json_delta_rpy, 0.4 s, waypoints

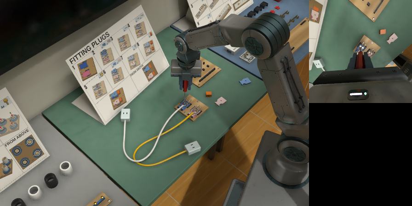R 502 -140 872, 0 0 -100, -92 -38 1, 20. Base. Camera 147 788 1932, 30 -57 -76, -90 -44 -2

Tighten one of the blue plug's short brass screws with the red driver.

{"arm": {"position": {"x": -0.5, "y": -0.1, "z": -1.1}, "rotation": {"roll": 0.0, "pitch": -0.3, "yaw": -55.7}, "grip": 0.13}}
